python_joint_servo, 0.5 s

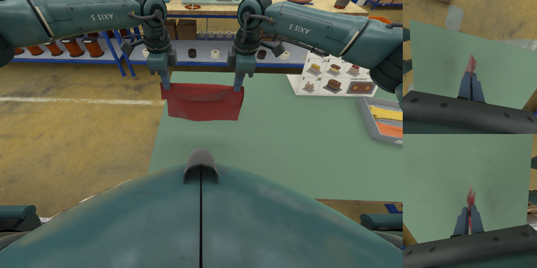R joints 91 27 -88 80 -90 92 -34, 531 -122 1087, 0 0 -100, -100 4 0, 7. L joints 101 24 -104 77 -78 83 -41, 539 117 1088, 0 0 -100, 100 -4 0, 2. Torso joints 504. Base. Head 0 55. Camera 101 0 1421, 57 0 -82, 0 -100 0
right.servo_j([1.586, 0.466, -1.541, 1.399, -1.570, 1.610, -0.602])
right.gripper.move(0.007)
left.servo_j([1.758, 0.420, -1.814, 1.347, -1.364, 1.446, -0.716])
left.gripper.move(0.002)
torso.move(0.504)
base.move(0.000, 0.000, 0.000)
head.move(-0.002, 0.962)

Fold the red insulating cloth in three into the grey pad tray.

right.servo_j([1.586, 0.468, -1.541, 1.401, -1.570, 1.610, -0.602])
right.gripper.move(0.006)
left.servo_j([1.759, 0.418, -1.814, 1.346, -1.364, 1.447, -0.714])
left.gripper.move(0.003)
base.move(0.000, -0.020, -0.004)
head.move(0.000, 0.961)
